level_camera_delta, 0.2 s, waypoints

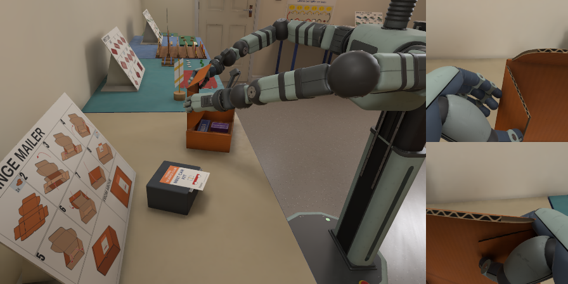R -42 348 1028, -11 54 -84, -99 -2 11, 8, tips 13 32 102, 18 51 103, 3 54 104, -11 63 102. L -35 348 852, -18 55 82, 98 4 19, 39, tips 11 -16 104, 17 -72 105, 3 -64 104, -11 -64 103. Base. Camera 1318, 2 50 87, 100 -4 0

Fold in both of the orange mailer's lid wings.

R493500493500499500492t501508498i499495499m500497500r500499500 L492499508500501500484t503486497i500515499m500500500r500500500 B500500500
